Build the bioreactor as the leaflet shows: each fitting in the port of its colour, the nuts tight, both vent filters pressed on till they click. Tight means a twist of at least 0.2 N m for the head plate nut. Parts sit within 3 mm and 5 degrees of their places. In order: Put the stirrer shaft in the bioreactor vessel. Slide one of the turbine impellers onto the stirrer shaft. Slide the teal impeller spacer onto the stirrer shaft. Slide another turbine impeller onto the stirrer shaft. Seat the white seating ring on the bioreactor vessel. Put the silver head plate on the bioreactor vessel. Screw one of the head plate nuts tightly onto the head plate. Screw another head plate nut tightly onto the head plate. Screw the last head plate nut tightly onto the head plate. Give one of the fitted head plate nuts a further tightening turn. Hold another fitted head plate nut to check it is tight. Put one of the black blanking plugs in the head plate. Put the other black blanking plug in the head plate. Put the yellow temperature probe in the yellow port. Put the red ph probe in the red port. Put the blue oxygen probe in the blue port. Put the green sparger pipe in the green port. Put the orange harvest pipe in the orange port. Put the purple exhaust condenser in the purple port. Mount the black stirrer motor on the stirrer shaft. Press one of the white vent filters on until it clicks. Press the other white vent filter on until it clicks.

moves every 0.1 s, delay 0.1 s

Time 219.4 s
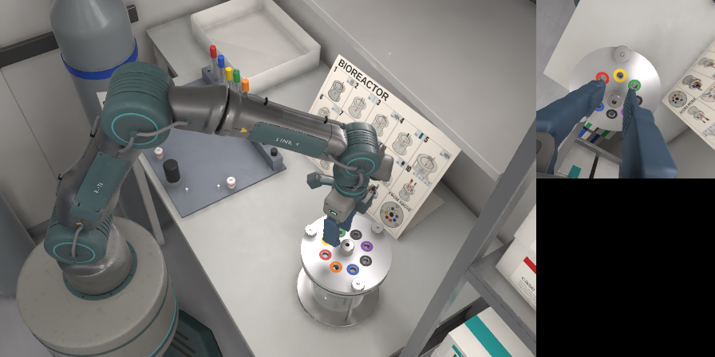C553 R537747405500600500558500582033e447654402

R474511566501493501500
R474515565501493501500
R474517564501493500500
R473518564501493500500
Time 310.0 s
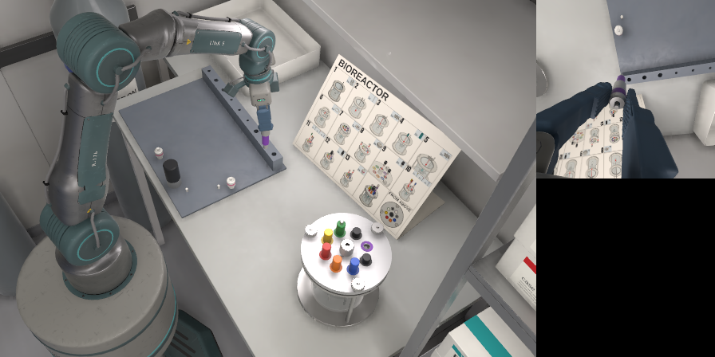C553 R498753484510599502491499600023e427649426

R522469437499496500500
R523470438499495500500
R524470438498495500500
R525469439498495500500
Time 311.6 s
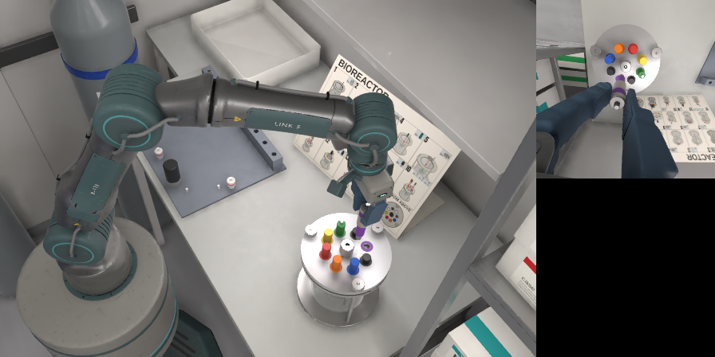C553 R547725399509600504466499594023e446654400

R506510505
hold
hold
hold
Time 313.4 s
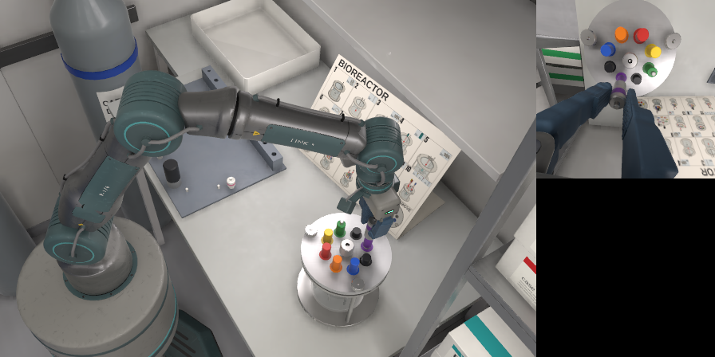C553 R552739400510599506466498594023e451657400

hold
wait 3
R498499500500500500526
hold
hold
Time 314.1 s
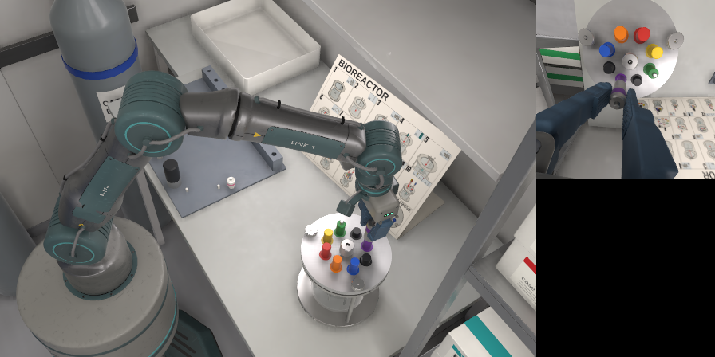C553 R551741400510599506466498594023e452657400

hold
hold
hold
R499493500
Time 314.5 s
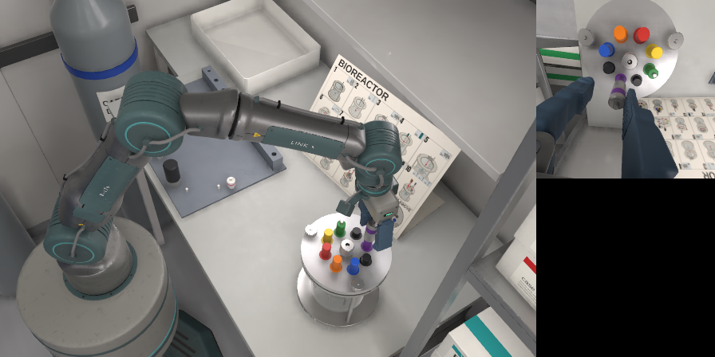C553 R551741401510599506466498594049e452657400

R499484500
R497475501
R495470502
R488474507
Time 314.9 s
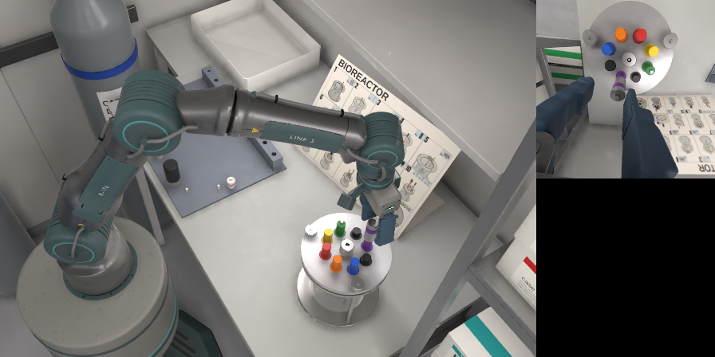C553 R551734401510599506466498594049e451656400

R476485515
R461499524500500501500
R450510531
R445517535499500502500
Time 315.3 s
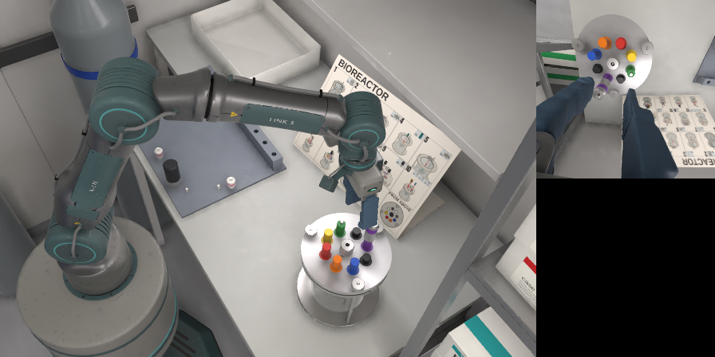C553 R541730408509599505466498594049e442652402

R444521536
R445522535499500502500
R444523534
R443522535500501502500
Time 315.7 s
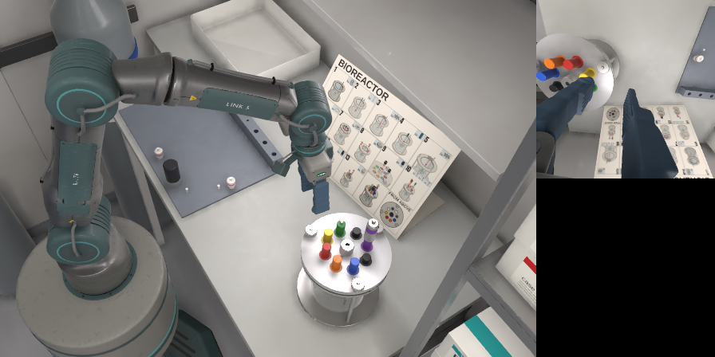C553 R519739423508600503466499594049e426646406

R443522535500501502500
R443523535500500502500
R444523534500500502500
R444523535500500502500
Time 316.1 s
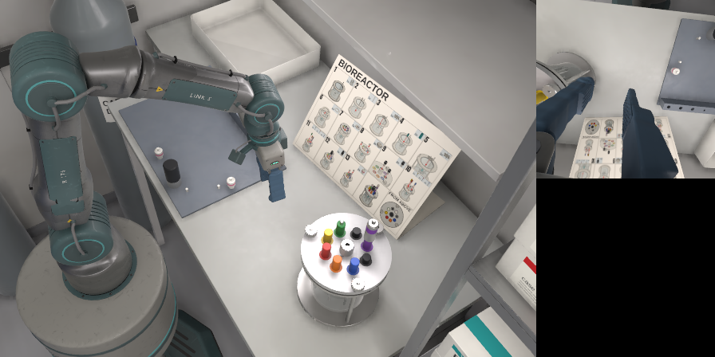C553 R496749437506600502467500594049e414643407

R444523535500500502500
R444524536500500502500
R445523536501501502500
R445523536501501503500
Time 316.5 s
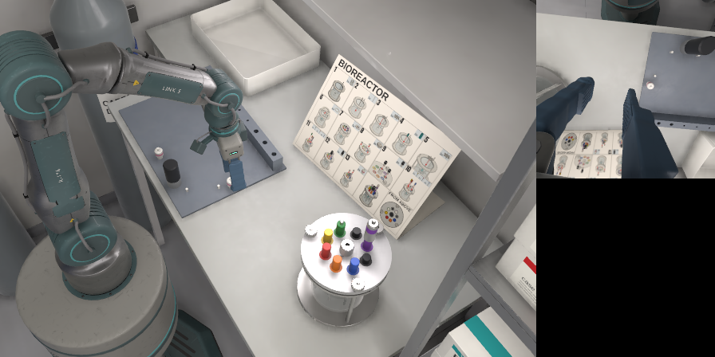C553 R474759452504600501467501594049e406642406

R445523536
R445524537500500502500
R445524537500500502500
R447523536
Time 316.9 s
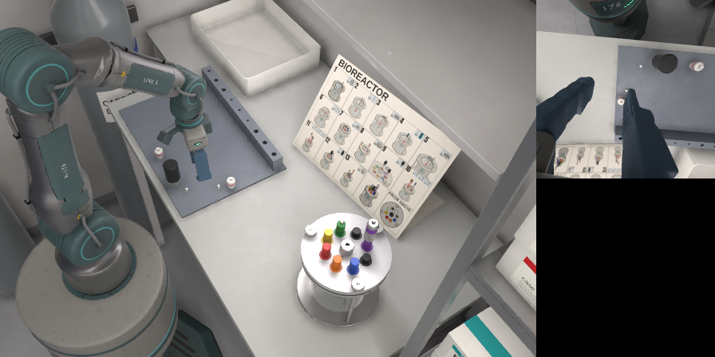C553 R453769466503600500468501595049e406643409

R451521533501500503500
R460517527
R471512519
R483506511
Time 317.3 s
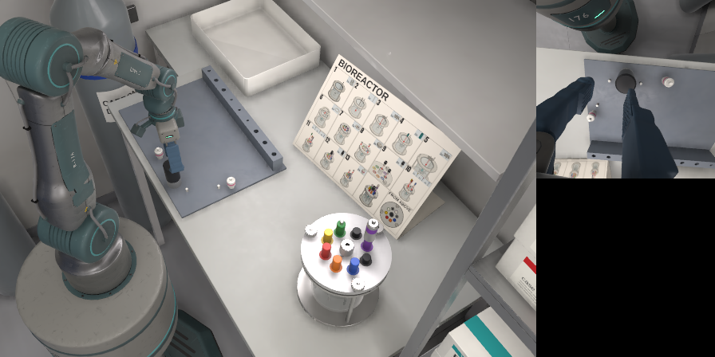C553 R435777479501600499468501595049e407644419

R493502504
R499500501
hold
hold
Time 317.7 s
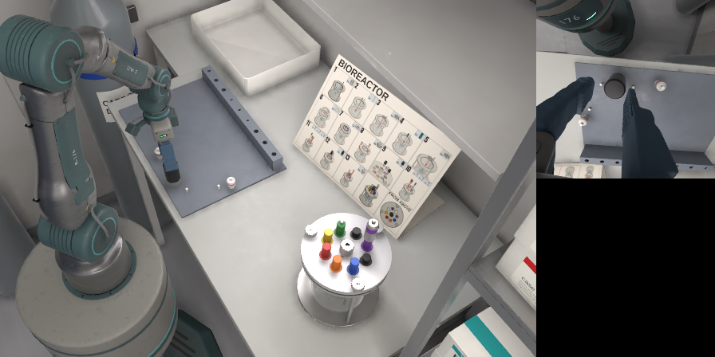C553 R432779481500600500468500595049e407644421

hold
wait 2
R501499499
hold
hold
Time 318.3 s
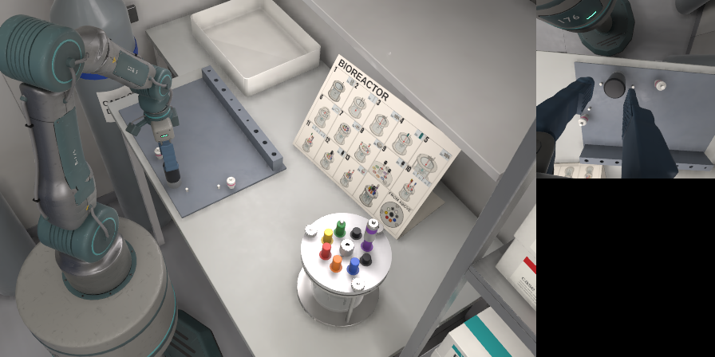C553 R432779481500600500468500595049e407644421

hold
R499505499
R499512499500501500500
R499519499
R499521500
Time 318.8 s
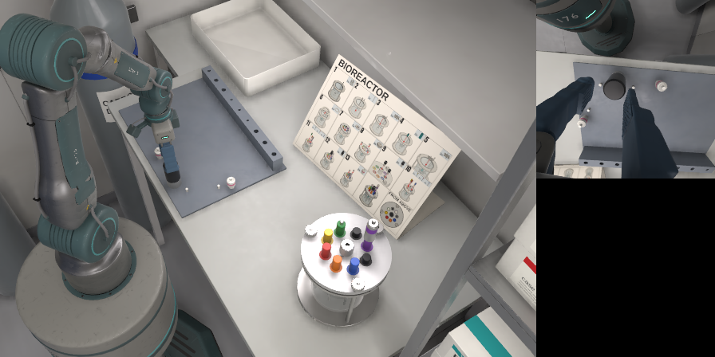C553 R432781481500600500469500595049e408645423

R499518499
R500512499
R500505499
hold
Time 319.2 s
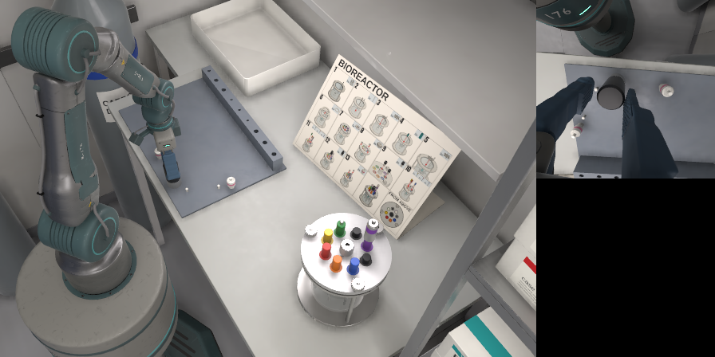C553 R432789481500600500469500595049e411647430

hold
hold
R500499499500500500479
hold
hold
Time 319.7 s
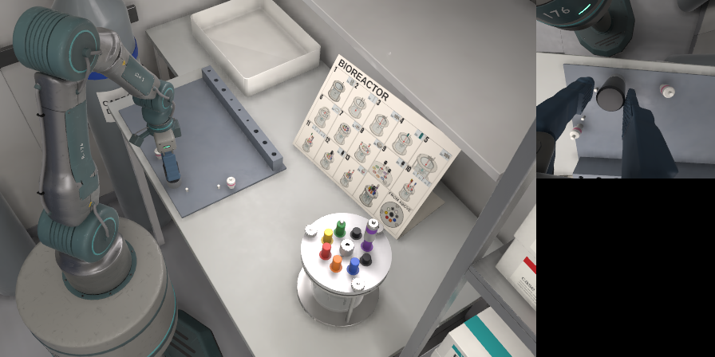C553 R432789481500600500469500595047e411647430

hold
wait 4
R502491498
R506481495
R517471486
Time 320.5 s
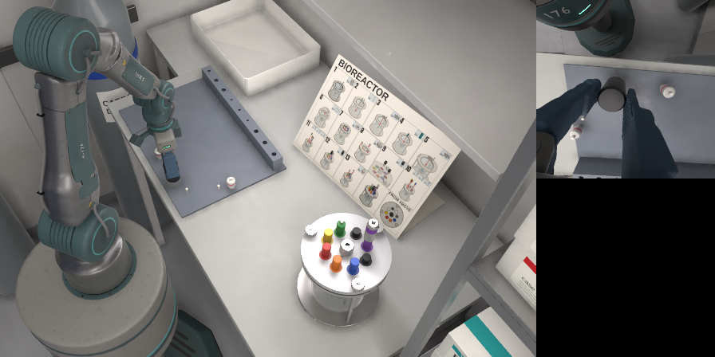C553 R432788481500600500469500595039e411647430

R530465478
R541464471500501499500
R547466468499502499500
R550468465
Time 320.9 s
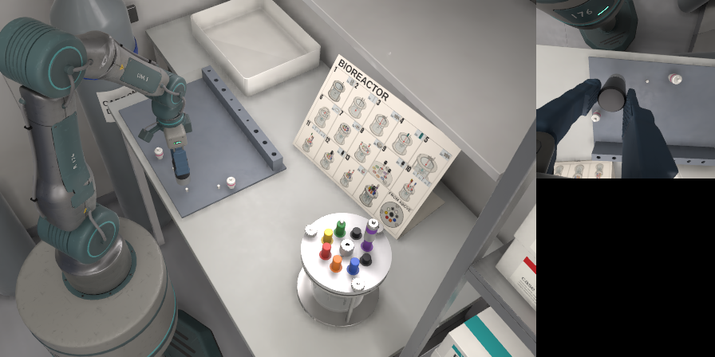C553 R443776473499600501469499595039e408643416

R551469465499501499500
R551470464499501499500
R551472464499502499500
R551472464
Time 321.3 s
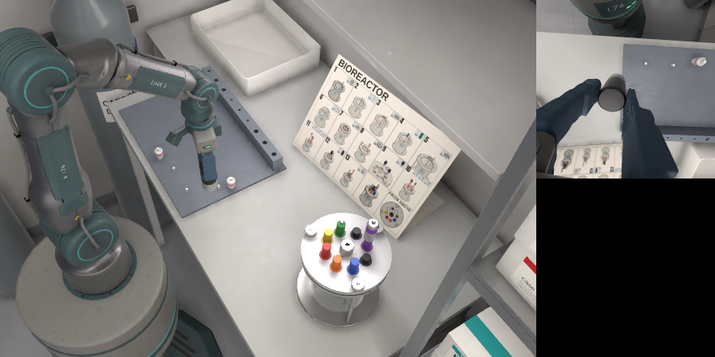C553 R463764459499600501471498596039e406643408

R551472463498502499500
R551471463
R551471463499501499500
R550471463499501499500
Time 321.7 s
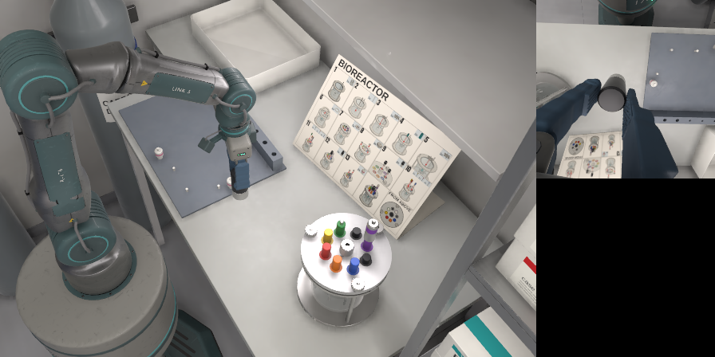C553 R483753445499600501473499596039e409643407

R548470462499502499500
R547469461
R546468460499502499500
R544467459
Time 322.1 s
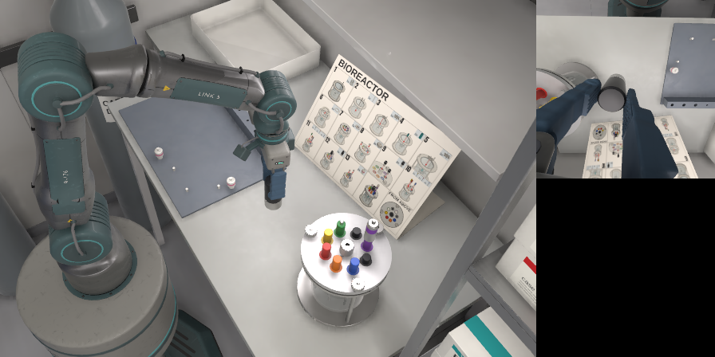C553 R503742430499600501475499597039e417644406

R542466459
R543470458499501500500
R545479458499502500500
R546494463
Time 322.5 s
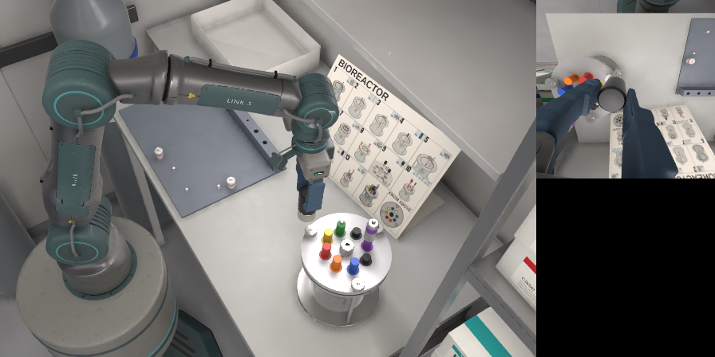C553 R520729413500600501477499597039e428646404

R543507471499501499500
R532512482
R520511490
R508505496
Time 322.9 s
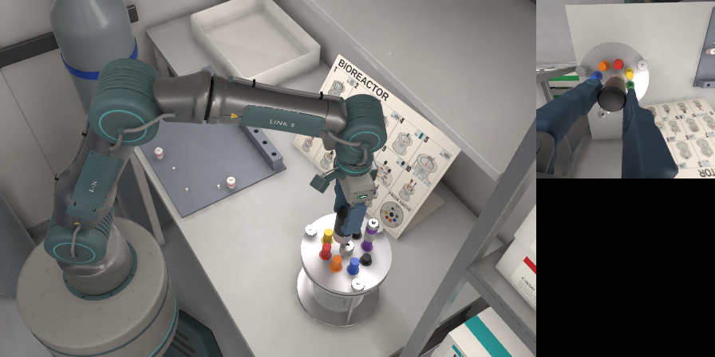C553 R538731401499600501478499598039e444652401

hold
hold
hold
hold
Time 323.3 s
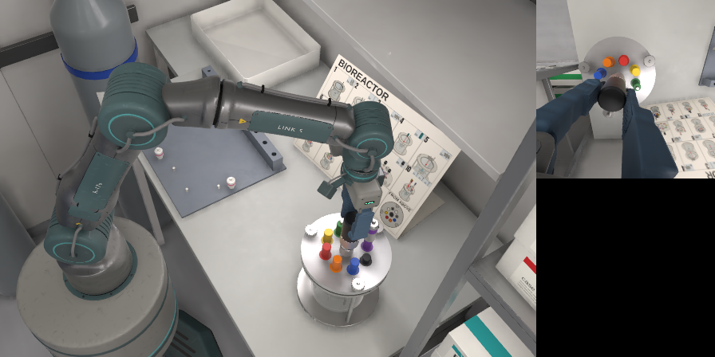C553 R540732400500600500478500598039e446653401

hold
R498498500
hold
R498497500
R498497500
hold
R498498500
R498501500
R497508500501500500500
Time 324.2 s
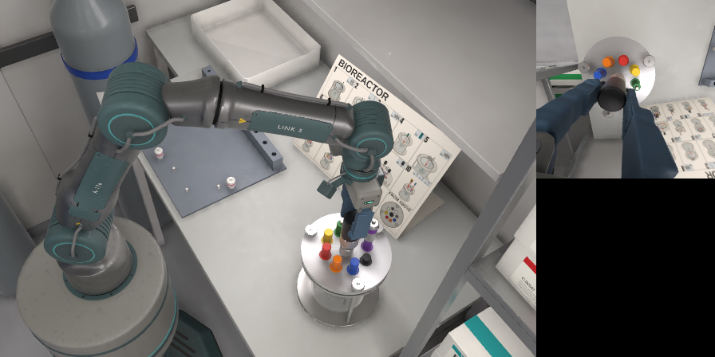C553 R540732400500600500478500598039e446653401

R497512500
R498512499
R499510500
R498511500
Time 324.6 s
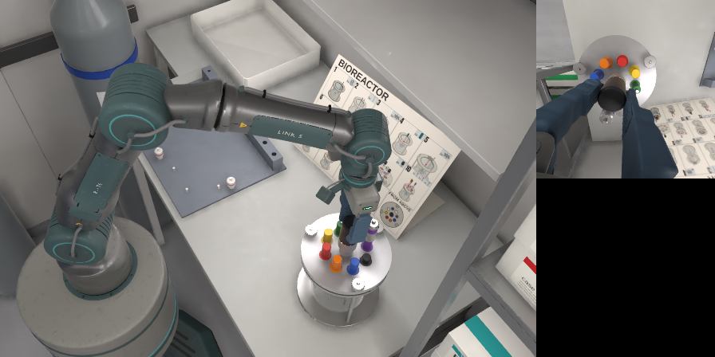C553 R540737400500600501478499598039e446654401

R498511500
R498510499
R498507499
hold
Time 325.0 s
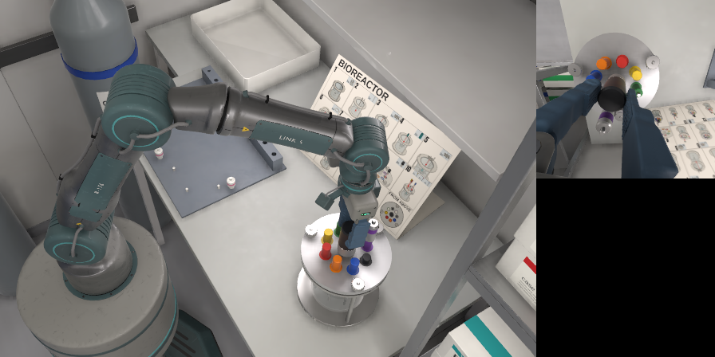C553 R540742400500600501478499598039e447654401

hold
hold
R498499500500500500510
R498499500500500500507
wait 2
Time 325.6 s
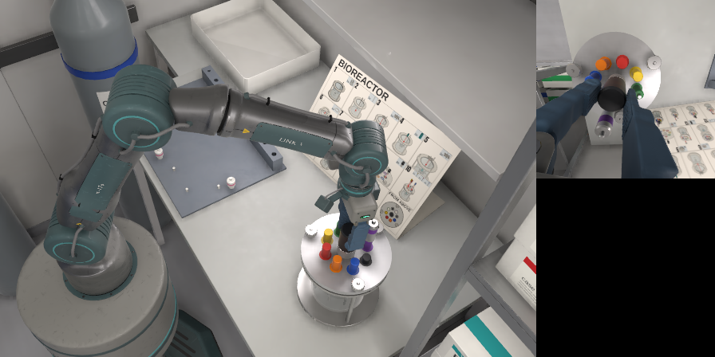C553 R540743400500600501478499598042e448654401

R499493500
R499483501
R495475503
R490475507
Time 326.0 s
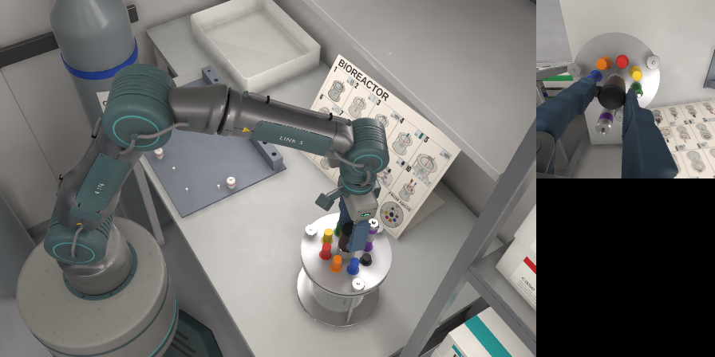C553 R540741400500600501478499598046e447654401

R480483516500502500500
R466495528500504500500
R454508538500506500500
R448516543500508500500
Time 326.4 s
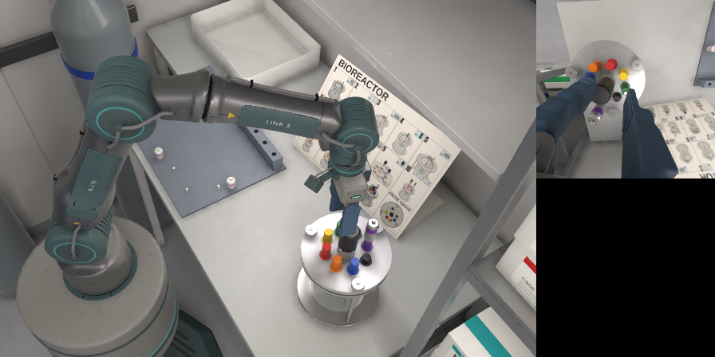C553 R533734407500600501481499598046e439650403

R447521544500509500500
R448523543501509500500
R447524543501509500500
R447525544501509500500
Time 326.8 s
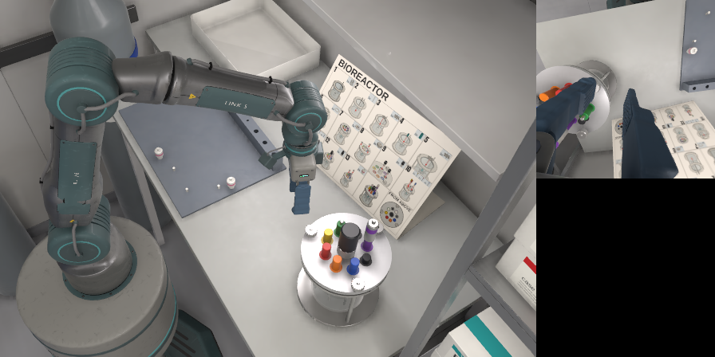C553 R512743424501600500492500600046e424645407

R447525544500510501500
R448525544501510501500
R448526544501509500500
R448526544501509500500
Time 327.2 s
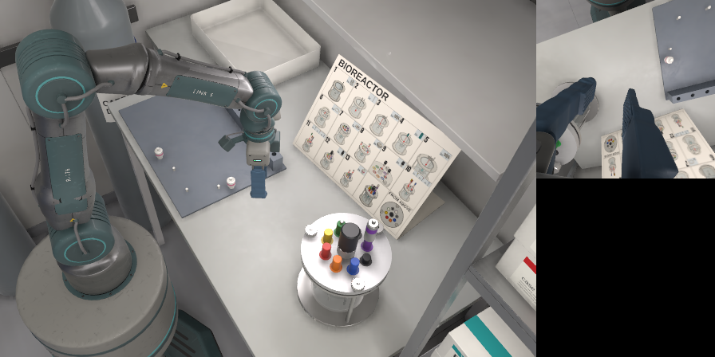C553 R492753442500600500506500600046e415644409

R448526544501509500500
R448526543501510501500
R447527543501510501500
R447526544501509501500
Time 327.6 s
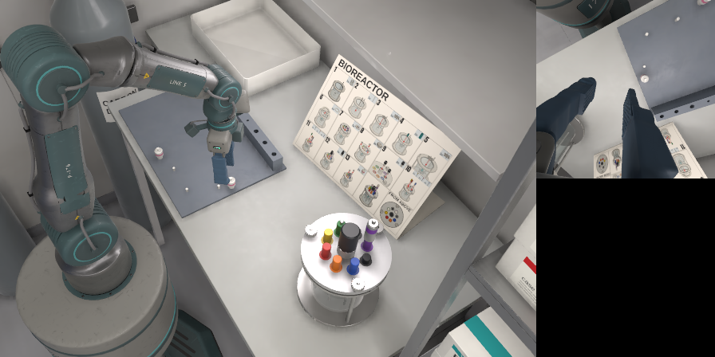C553 R471764460501600499519500598046e411643412

R447526544501509501500
R448526544501509501500
R448526543501510501500
R447526543502510501500
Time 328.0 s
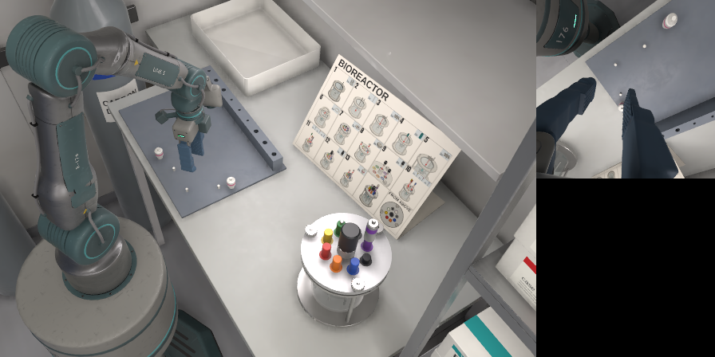C553 R451775478501600499532501595046e412645422

R449525542502509501500
R452524540501507501500
R460519534501504501500
R471514524501502501500
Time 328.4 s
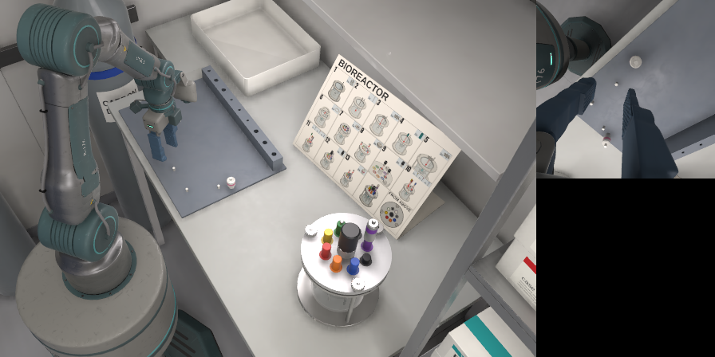C553 R430786495501600499543501590046e410649437

R484507514
R494502505
R499500501
hold
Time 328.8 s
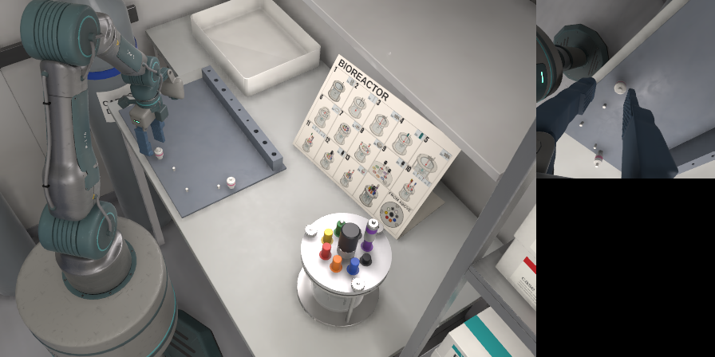C553 R422790502501600499545501589046e408651444

hold
hold
hold
R501498498
R502498498
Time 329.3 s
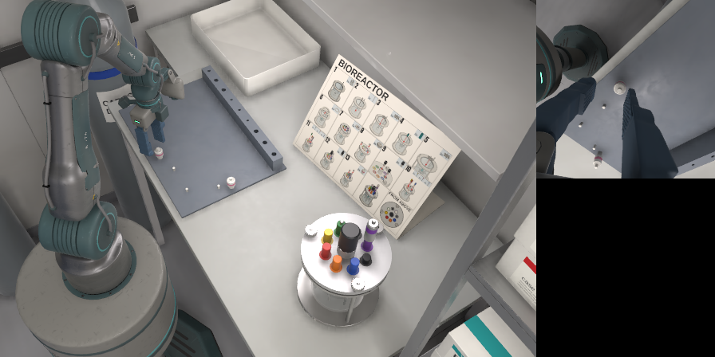C553 R422790502500600499545500589046e408652444

hold
hold
hold
R499506500500500500486
R498513500
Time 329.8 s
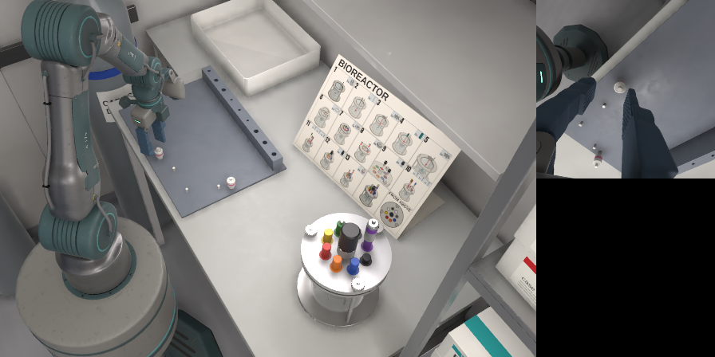C553 R423790502500600500545500589046e409651443

R499521500
R499523499501500500500
R500519499
R500512499
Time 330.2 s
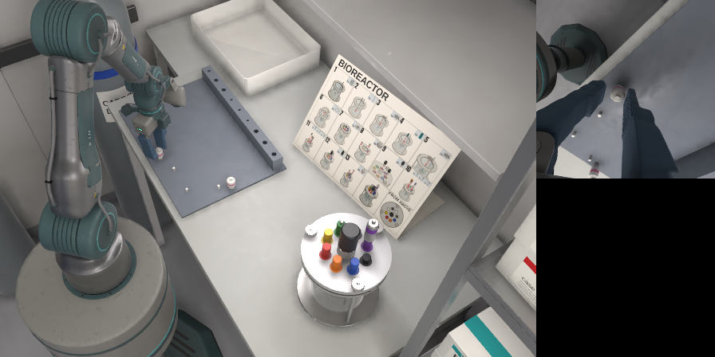C553 R422799502500600500545500589032e410655449

R500505499
hold
R500499499
hold
hold
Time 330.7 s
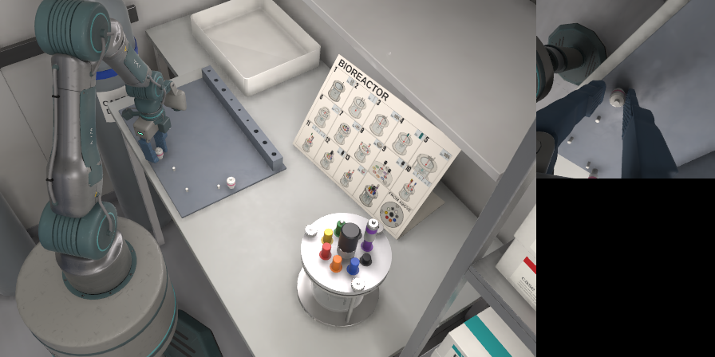C553 R422801502500600500545500589032e410656452

R500499499500500500479
hold
hold
hold
hold
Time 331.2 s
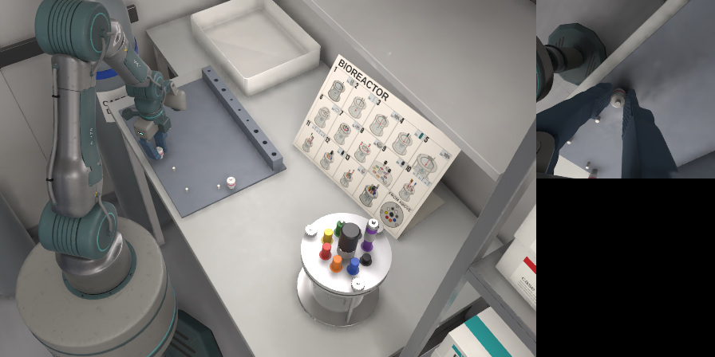C553 R422801502500600500545500589021e410656452

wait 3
R503489497
R508480493500501500500
R520470482500503500500
R532468471500505500500
R543466463500507500500
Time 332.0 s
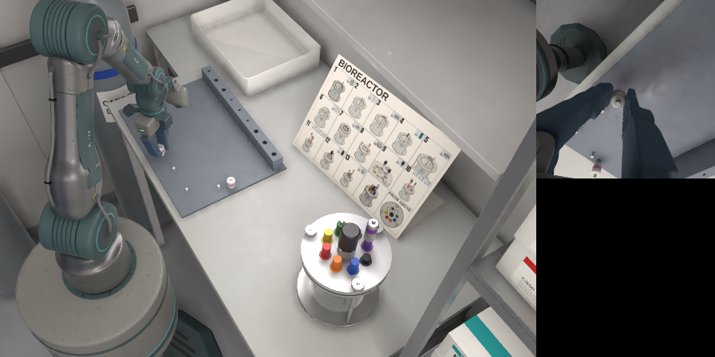C553 R426795499500600500546500589021e411653446

R548468459499509500500
R550470457499510499500
R550472456499510499500
R551472456499510499500
